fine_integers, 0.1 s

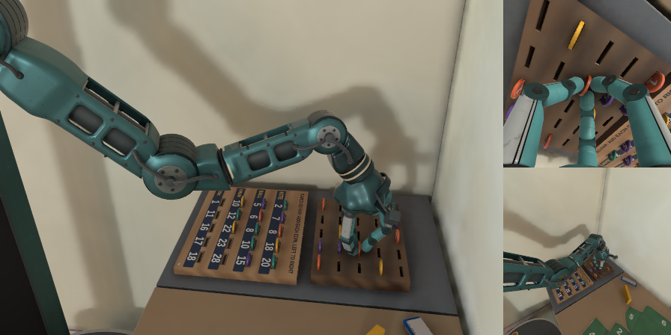R 591 240 42, 0 0 -100, -98 -18 0, 10, tips 0 -14 152, 12 7 152, -10 6 153. Base. Camera 679 -511 628, -32 81 -49, 94 35 -4
59066,23953,4240,24133,-20071,-49,968,0,-1389,15226,1190,687,15248,-1021,589,15299,0,0,0

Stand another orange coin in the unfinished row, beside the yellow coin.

59071,23962,4481,24136,-20077,-46,189,0,-1116,15222,794,440,15248,-669,375,15236,-5,-1,1
